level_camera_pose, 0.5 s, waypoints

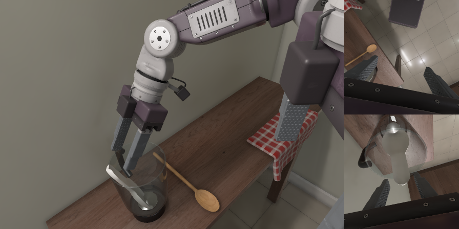R -137 384 334, -44 85 -30, 57 0 -82, 58. L 123 206 142, 0 100 0, -6 0 -100, 110. Camera 635, -5 64 77, 100 7 0
R466596333456585470557500418058 L531551285500600500494500400110

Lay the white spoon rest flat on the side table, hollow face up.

R461605330456585470557500418054
